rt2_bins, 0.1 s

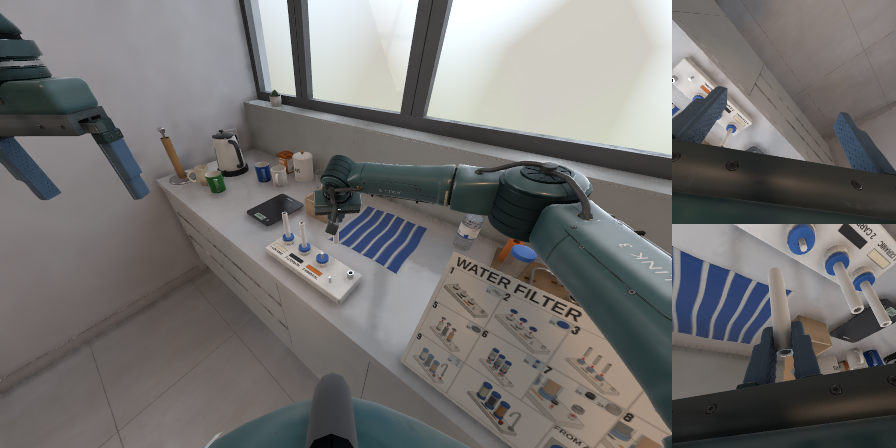R 627 -7 226, 49 3 -87, -8 100 -1, 16. L 379 317 461, 0 0 -100, 0 100 0, 110. Base. Camera 116 -1 606, 79 -1 -62, -1 -100 0

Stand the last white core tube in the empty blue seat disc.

0 131 135 120 129 127 133 236 128 128 128 128 128 128 0 128 128 128
